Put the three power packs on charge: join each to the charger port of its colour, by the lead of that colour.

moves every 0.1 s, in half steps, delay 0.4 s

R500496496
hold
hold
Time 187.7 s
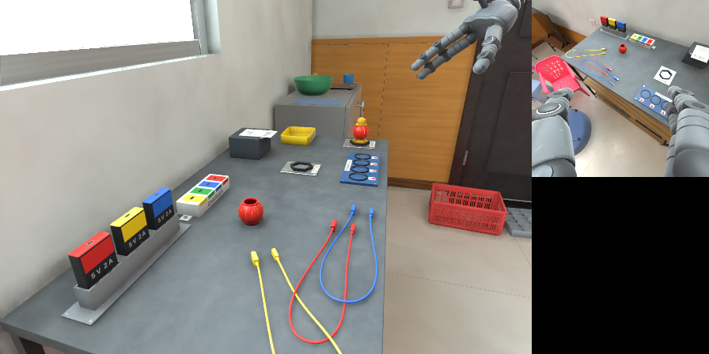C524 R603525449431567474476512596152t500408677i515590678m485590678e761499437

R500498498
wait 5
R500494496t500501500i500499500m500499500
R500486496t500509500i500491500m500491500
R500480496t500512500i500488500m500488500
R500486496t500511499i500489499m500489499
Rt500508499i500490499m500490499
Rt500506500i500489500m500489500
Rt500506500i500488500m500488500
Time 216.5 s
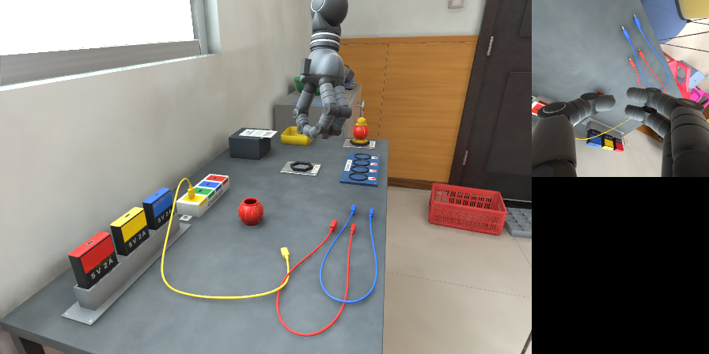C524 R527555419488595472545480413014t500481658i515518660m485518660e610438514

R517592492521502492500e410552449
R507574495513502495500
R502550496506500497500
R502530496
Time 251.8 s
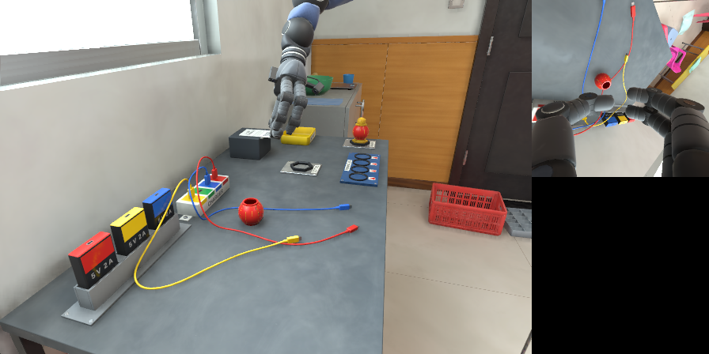C524 R509555426481579441524446420017t500479658i515519660m485519660e620450515

R577534429534514484500e370492456
R564552441532512486500e366516445
R546580457528512487500e375542436
R530598471526510489500
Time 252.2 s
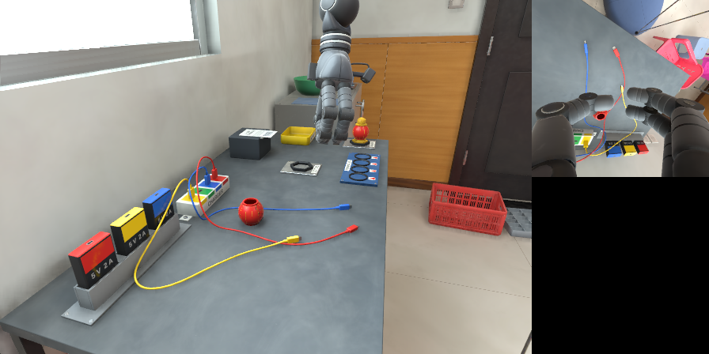C524 R530556408490595471504471404017t500479658i515519660m485519660e608446513

R514590486519506494500
R505572493510504497500
R502548496504502498500
R502528496
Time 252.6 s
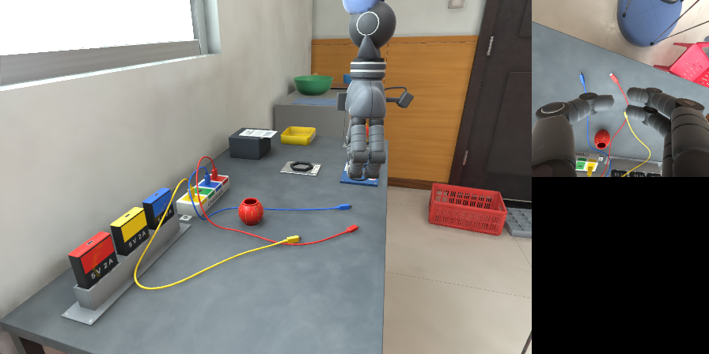C524 R542571398497600493493493401017t500479658i515519660m485519660e580449501

R502512496
hold
hold
hold
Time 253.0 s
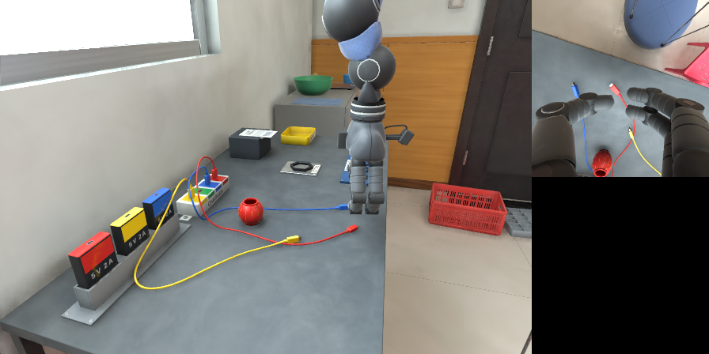C524 R543585397500600500490500400017t500479658i515519660m485519660e570460494

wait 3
R492506499502502500500
R482518500
R474528501e495510493
R469534502502500502500
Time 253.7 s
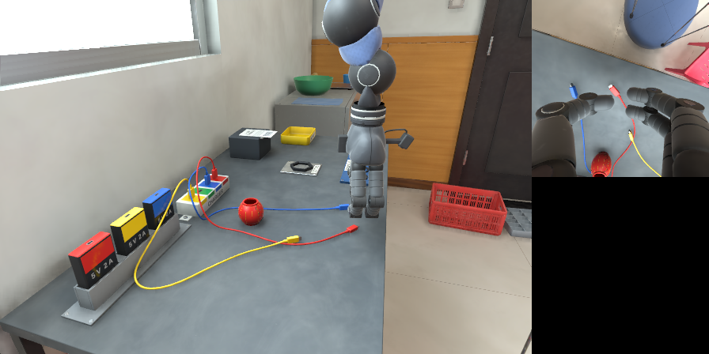C524 R543586397499600500490500400017t500479658i515519660m485519660e570461493

R475534503
R488530501502502502500
R496524500
R500518498
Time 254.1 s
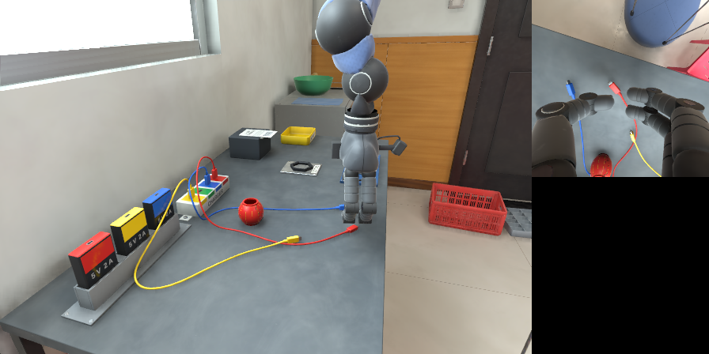C524 R540590398500600501489501401017t500479658i515519660m485519660e568463492

R500512498
R500510498
R500508496
R500506496
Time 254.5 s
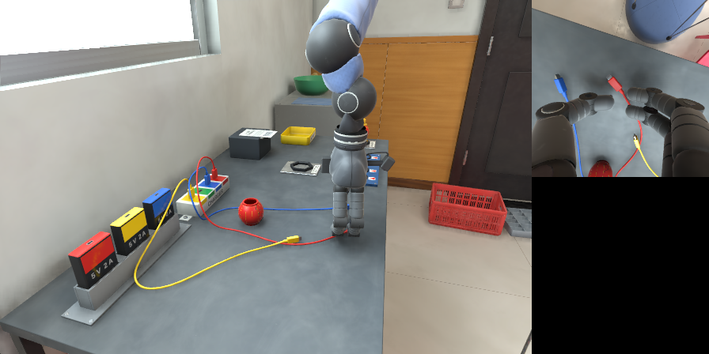C524 R536598399499600502489502401017t500479658i515519660m485519660e567467490

hold
Rm500501502
hold
hold
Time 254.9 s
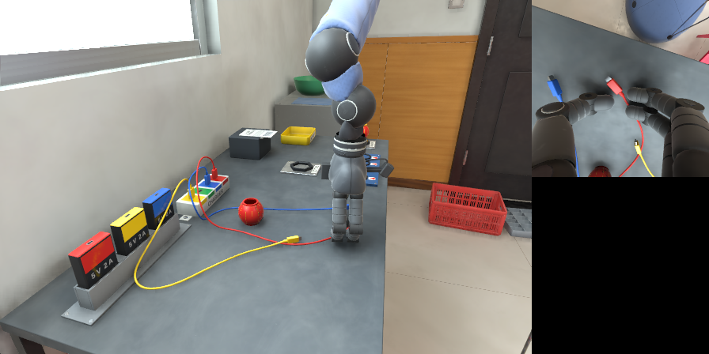C524 R536600398498600502489502401017t500479658i515519660m485519659e567469489

Rt500505500i500495500m500497502
hold
R502502500i500495500m500500501
Rt500503500i500495500m500502501
Rt500503500i500495500
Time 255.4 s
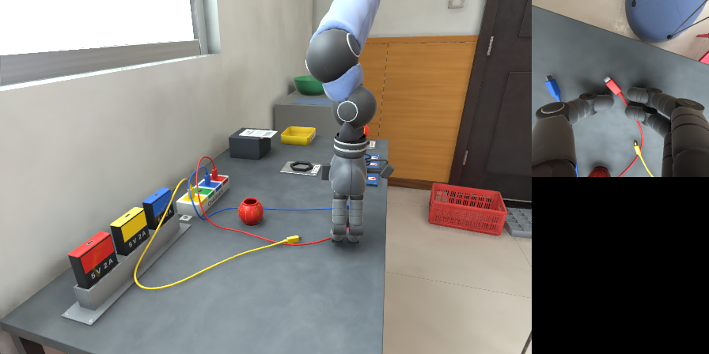C524 R536601398498600502489502401016t500480658i515518660m485518659e567469489

Rt500503500i500495500
Rt500504500i500495500
Rt500504500i500501500
Rt500504500i500501500
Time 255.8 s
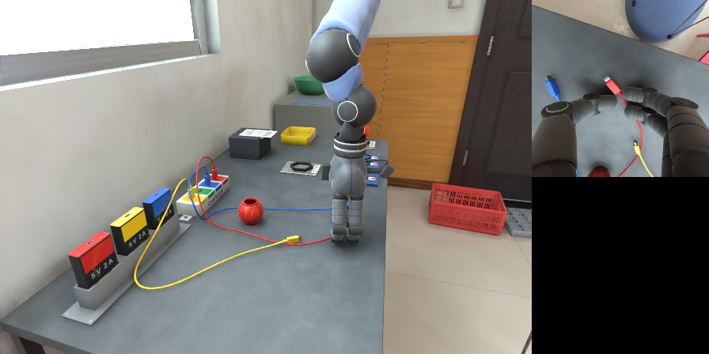C524 R536601398498600502489502401007t500485658i515512660m485517658e567469489

Rt500504500
Rt500504500
Rt500504500
Rt500504500
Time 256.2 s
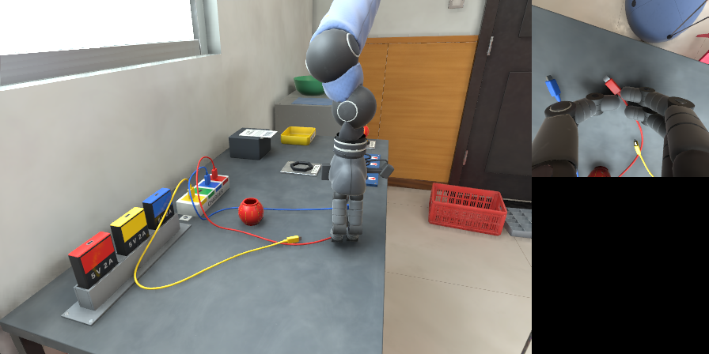C524 R536601398498600502489502401003t500489659i515510660m485518659e567469490

Rt500502498i500497498m500499500
Rt500507494i500491496m500493498
Rt500505496i500493497m500495499
Rt500502498i500496498m500498500
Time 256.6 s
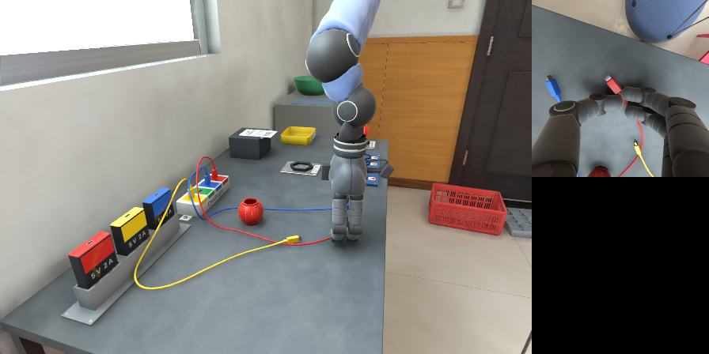C524 R536601398498600502489502401000t500493659i515511660m485518659e567469490

Rt500501499i500497499m500501501
R502496500
R502486500
R502476498
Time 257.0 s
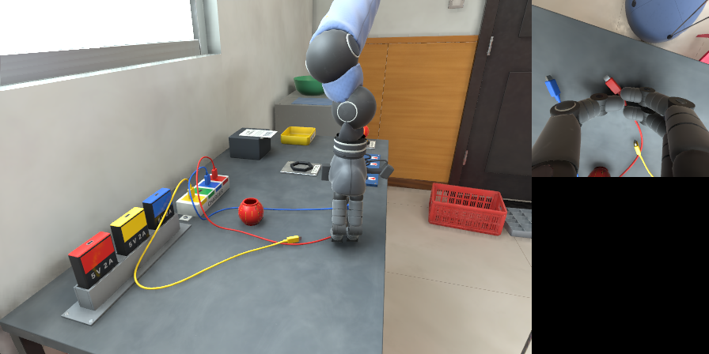C524 R536601398498600502489502401000t500494658i515509660m485515658e567469489

R502468496e497476506
R502456496
R500444496
R500440498
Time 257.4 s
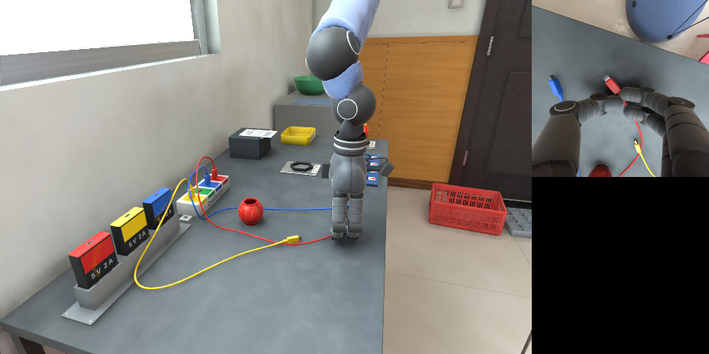C524 R536599399498600502489502401000t500494658i515509660m485516658e568469490

R500438498
R502446498
R500460496
R500476498
